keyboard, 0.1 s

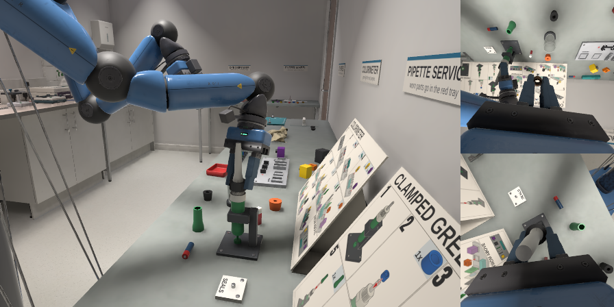R 22 253 642, -20 92 -34, -86 1 52, 36. L -82 99 862, 47 85 -24, 46 0 89, 16. Base. Camera 414, 0 28 96, 100 0 0

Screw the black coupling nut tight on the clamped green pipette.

R> d1 s1 e13 x36 L> x16
